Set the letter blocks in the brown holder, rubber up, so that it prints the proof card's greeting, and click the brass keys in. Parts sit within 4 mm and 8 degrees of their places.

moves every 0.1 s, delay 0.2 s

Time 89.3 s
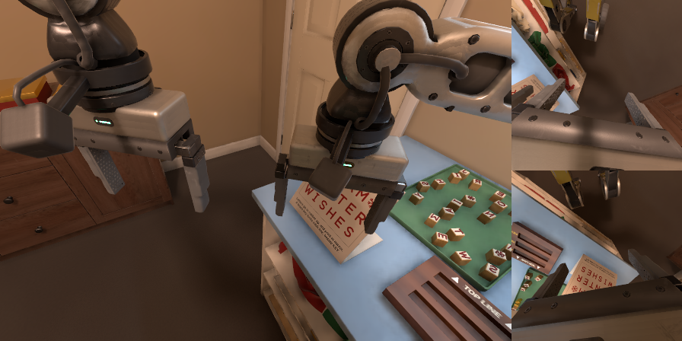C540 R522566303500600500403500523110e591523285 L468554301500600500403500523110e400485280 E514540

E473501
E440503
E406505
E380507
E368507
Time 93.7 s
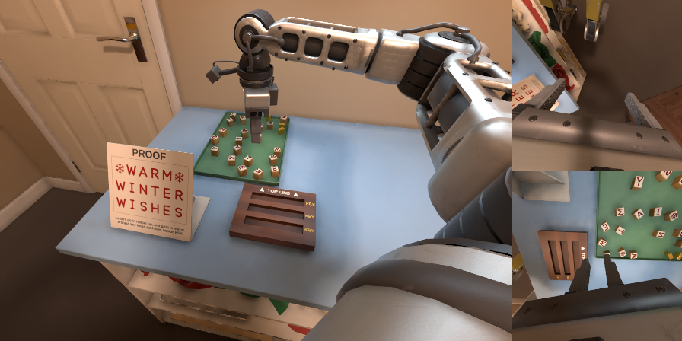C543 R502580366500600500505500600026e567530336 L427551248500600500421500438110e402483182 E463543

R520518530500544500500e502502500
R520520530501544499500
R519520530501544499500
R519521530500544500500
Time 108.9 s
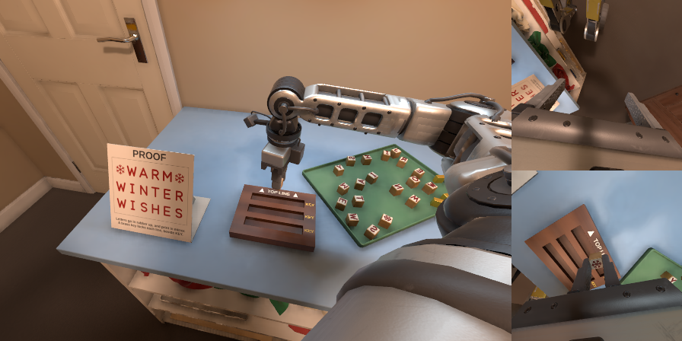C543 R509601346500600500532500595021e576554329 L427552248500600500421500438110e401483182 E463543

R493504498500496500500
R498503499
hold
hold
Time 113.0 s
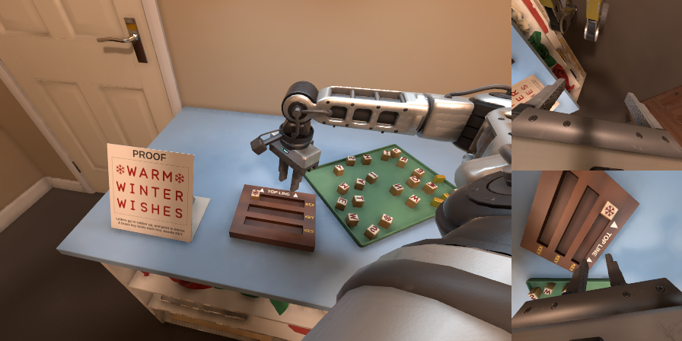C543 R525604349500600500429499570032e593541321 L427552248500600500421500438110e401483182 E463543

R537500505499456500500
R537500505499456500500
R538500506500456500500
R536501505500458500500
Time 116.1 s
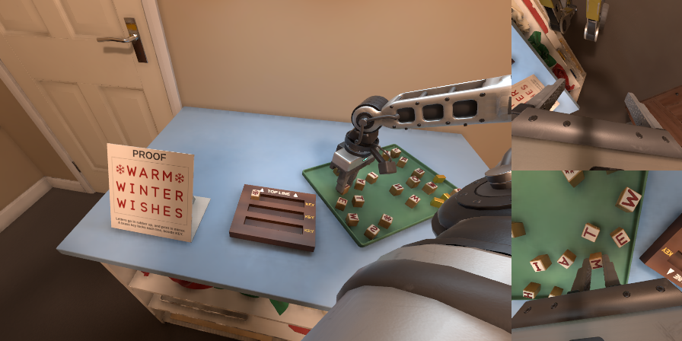C543 R559612355500600500418500443021e604524309 L427552248500600500421500438110e401483182 E463543

R498476500500502500500
R495479499500507500500
R488486498500516500500
R480493497500525500500
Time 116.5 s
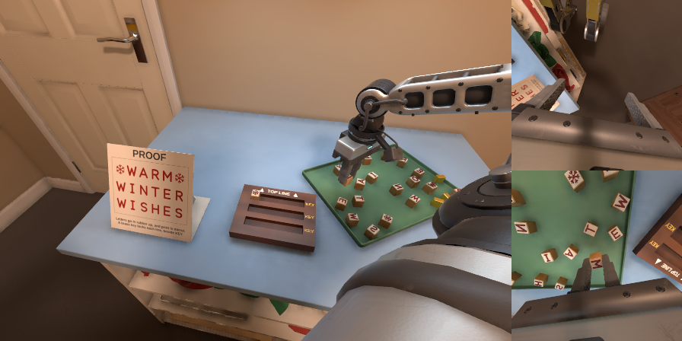C543 R558603355500600500415500447021e605521307 L427552248500600500421500438110e401483182 E463543

R474498496500532500500
R471500495500537500500
R469500494500539501500
R469500494500540501500
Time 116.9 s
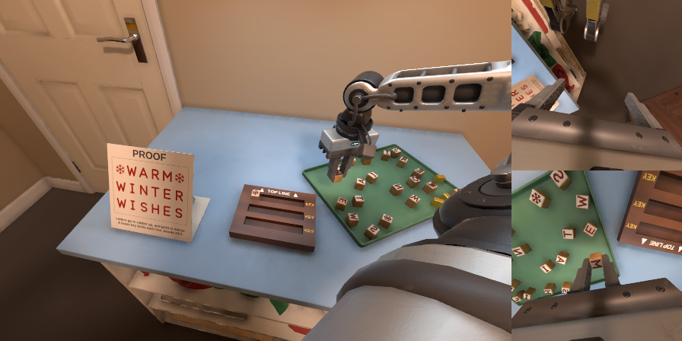C543 R548601353501600500401501490021e603526311 L427552248500600500421500438110e401483182 E463543

R469500494500540500500
R469500494500540500500
R469500494500540501500
R469500495500540501500
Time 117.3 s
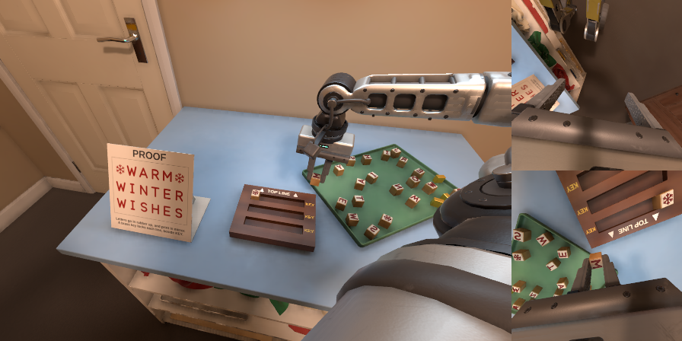C543 R534601350500600500412500547021e597535317 L427552248500600500421500438110e401483182 E463543

R469500495500540500500
R469501495500540500500e476519516
R469501494500540500500
R470500494500540500500
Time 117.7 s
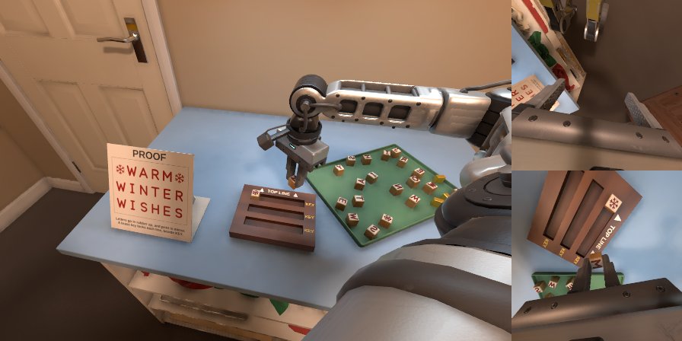C543 R521601348500600500454500589021e589544323 L427552248500600500421500438110e401483182 E463543

R472502495500537500500
R475503496500532501500
R483505497500522501500
R491505498500513500500
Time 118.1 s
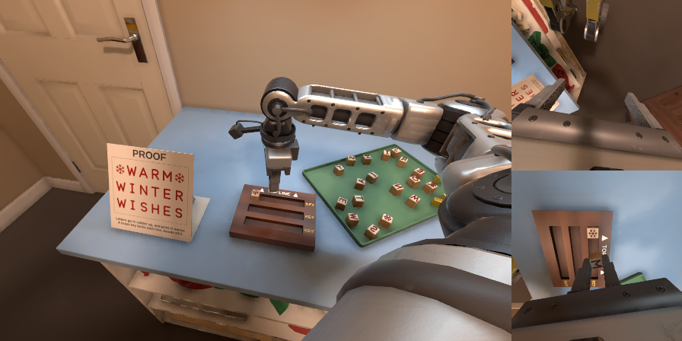C543 R509601345500600500506500600021e579552328 L427552248500600500421500438110e401483182 E463543

R497504499
R499502499
R500501500500500500500
hold
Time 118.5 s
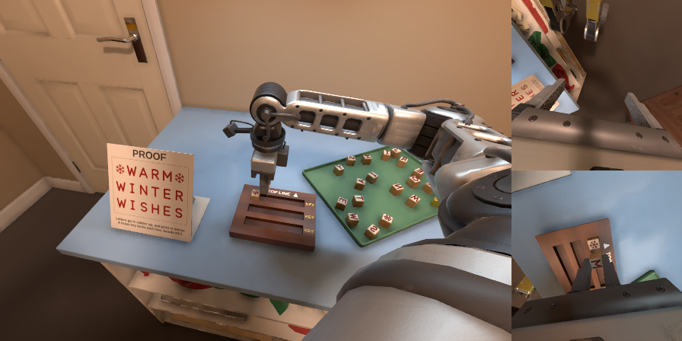C543 R506603345500600500518500598021e576553329 L427552248500600500421500438110e401483182 E463543

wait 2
R500503500
R500507500
R500509500
R500509500
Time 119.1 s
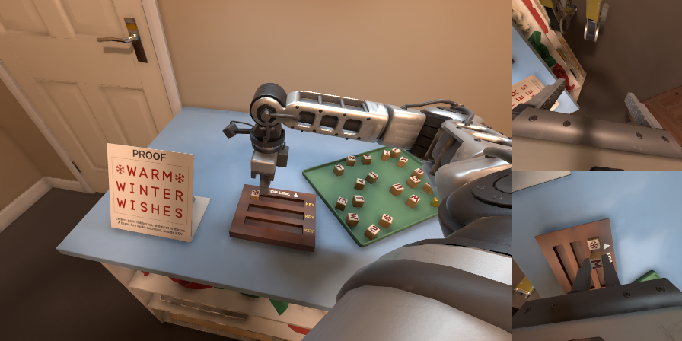C543 R506604345500600500518500598021e576554329 L427552248500600500421500438110e401483182 E463543

R499508500
R500507499
R500506499
R500505500
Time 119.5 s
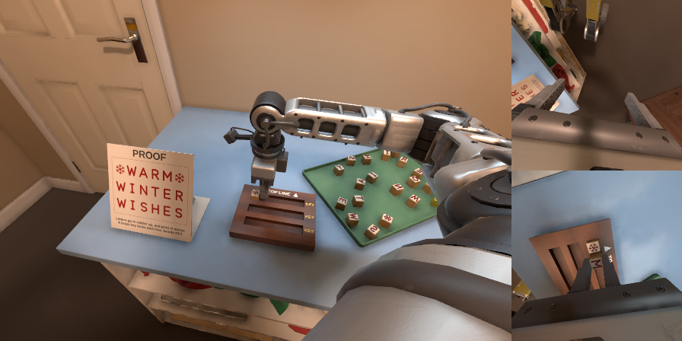C543 R506608345500600500518500598021e576555328 L427552248500600500421500438110e401483182 E463543

R499505501
R498506500
R498505500
R498504500
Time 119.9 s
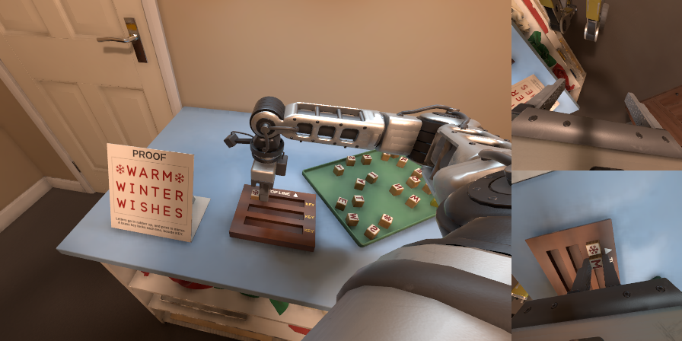C543 R506610345500600500518500598021e576556328 L427552248500600500421500438110e401483182 E463543

hold
hold
R499501500500501500515
R500501500500501500507
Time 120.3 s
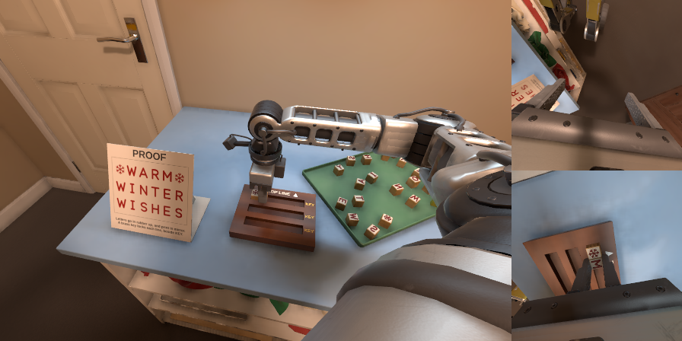C543 R505611345500600500518500598021e575556328 L427552248500600500421500438110e401483182 E463543

R500500500500500500500
R500496500
R500492500
R500486501
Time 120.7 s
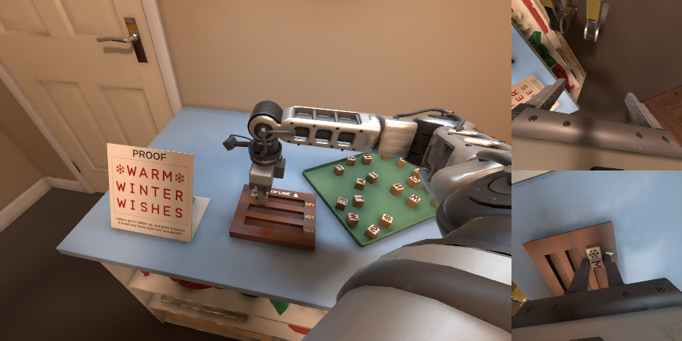C543 R505611345500600500518500598028e575556328 L427552248500600500421500438110e401483182 E463543

R502483501500500500504
R509485503500501500500
R519490506500503500500
R533495512500505500500
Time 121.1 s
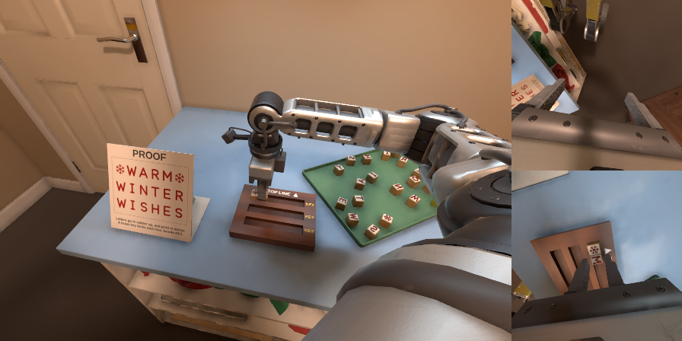C543 R506605345500600500518500598032e577554328 L427552248500600500421500438110e401483182 E463543

R546499516500506500500
R555501519500507500500
R559500520500508500500
R560500520500508500500
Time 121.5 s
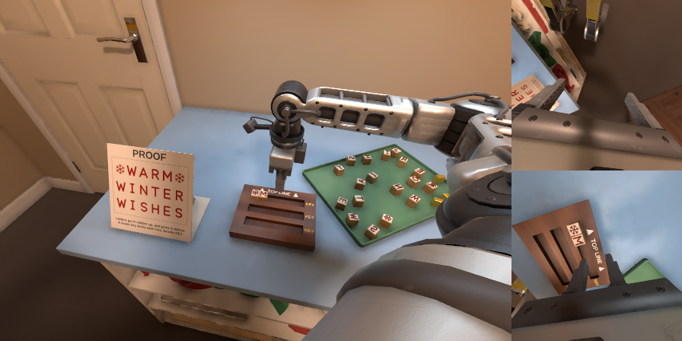C543 R522604351500600500526500597032e591544322 L427552248500600500421500438110e401483182 E463543

R560500520500508500500
R560500520500508500500
R560500520500508500500
R560500521500508500500
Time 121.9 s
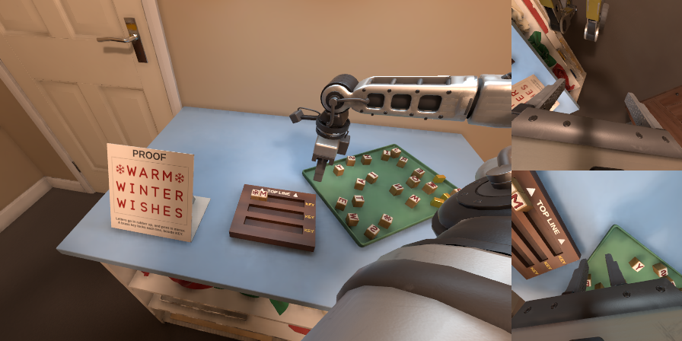C543 R548604360500600500538500593032e601529313 L427552248500600500421500438110e401483182 E463543

R560500521500508500500
R560500520500508499500
R559500520500508499500
R559500520500508500500
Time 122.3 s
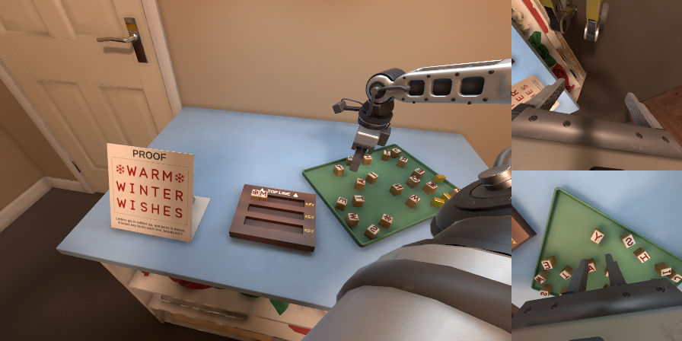C543 R574604369499600500549500587032e604522309 L427552248500600500421500438110e401483182 E463543

R559501520500508500500
R554502518500508499500
R547503516500507499500
R532505511
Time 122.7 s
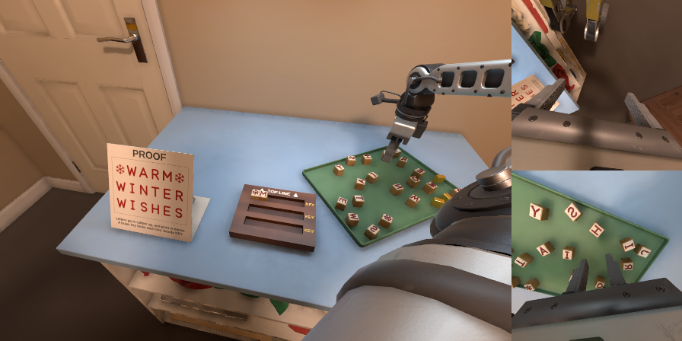C543 R600604378499600500559501581032e603526311 L427552248500600500421500438110e401483182 E463543

R518506506500502500500
R507504503
R502502501501501499500
hold
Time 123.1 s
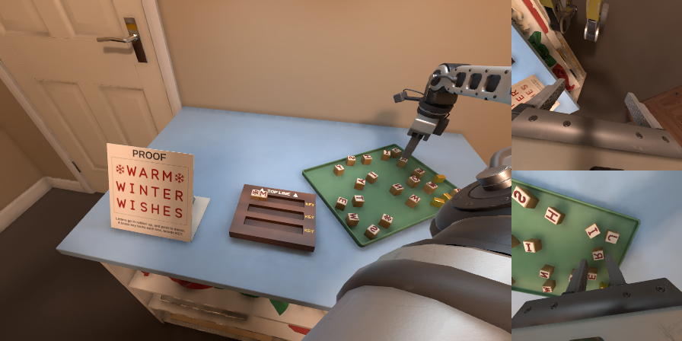C543 R612606382499600499563501577032e600531314 L427552248500600500421500438110e401483182 E463543

hold
hold
R499504500500501500500
R499508499500502500500
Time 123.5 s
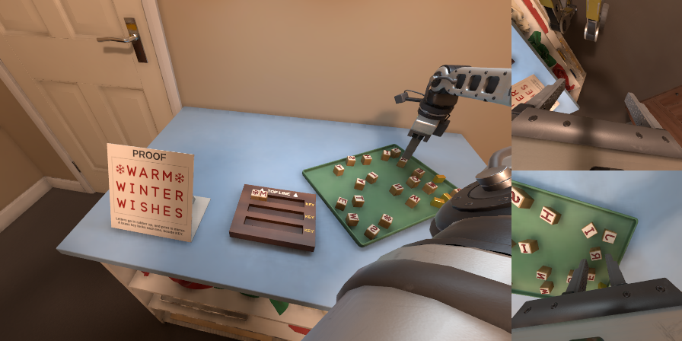C543 R612606382500600500564500577032e601531314 L427552248500600500421500438110e401483182 E463543

R499511499
R499512500500501500500
R500512500
R501510500
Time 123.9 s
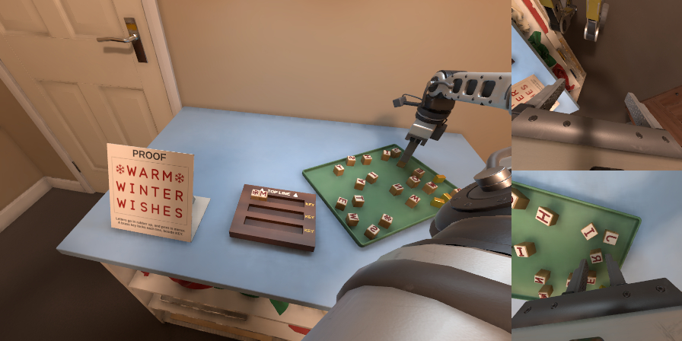C543 R611610382500600500565500576032e600533314 L427552248500600500421500438110e401483182 E463543

R500506500
R500504500
hold
hold
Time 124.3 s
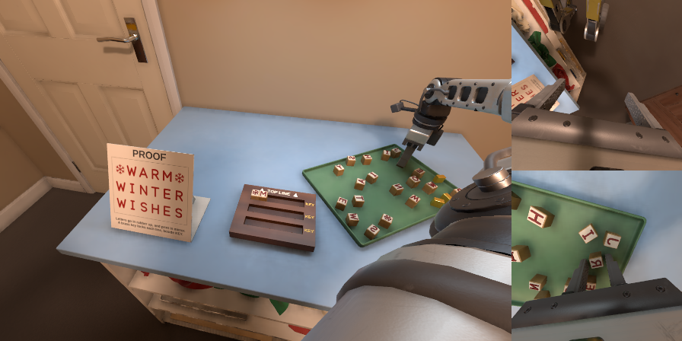C543 R611613382500600500566500575032e599534315 L427552248500600500421500438110e401483182 E463543

R500500500500500500480
hold
hold
hold
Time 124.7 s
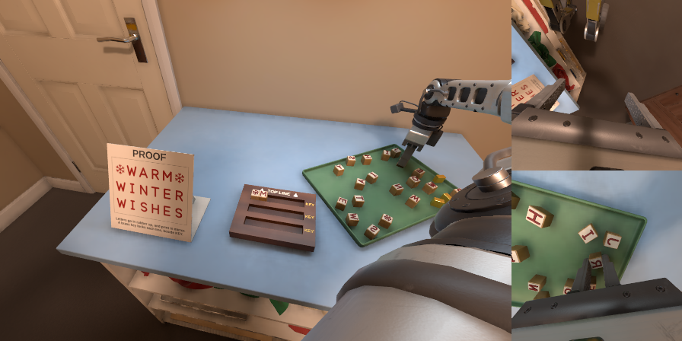C543 R612614382500600500566500575021e599534315 L427552248500600500421500438110e401483182 E463543

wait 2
R500496500
R500491500
R500484500
R499478500
R496476498
